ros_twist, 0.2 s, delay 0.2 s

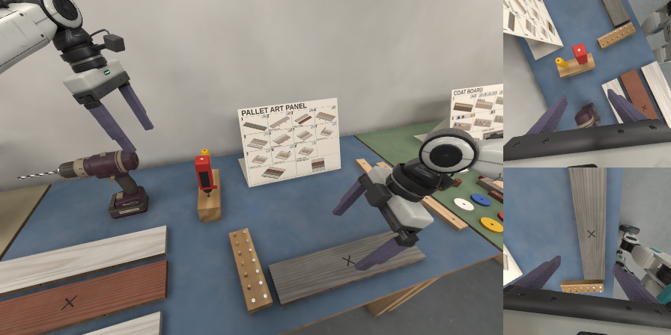R 415 -232 148, 1 28 -96, -100 -4 -2, 128. L 604 290 306, 0 -23 -97, -100 1 -1, 100. Base. Head 0 40. Camera 155 0 577, 77 0 -64, 0 -100 0

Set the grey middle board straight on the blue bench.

right_twist: {linear: {x: -0.019, y: -0.015, z: -0.051}, angular: {x: -0.02, y: 0.04, z: 0.36}}
right_gripper: {position: 0.128}
left_twist: {linear: {x: 0.000, y: 0.000, z: 0.000}, angular: {x: 0.00, y: 0.00, z: 0.00}}
left_gripper: {position: 0.100}
cmd_vel: {linear: {x: 0.000, y: 0.000}, angular: {z: 0.00}}
head: {pan: 0.00, tilt: 0.00}
